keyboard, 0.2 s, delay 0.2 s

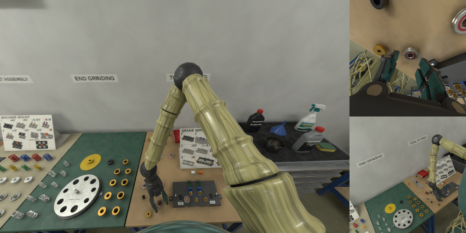R -83 777 250, 23 90 -36, 85 0 53, 52. Base. Head -17 36. Camera 1698, 0 58 81, 100 0 0

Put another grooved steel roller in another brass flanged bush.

> f2
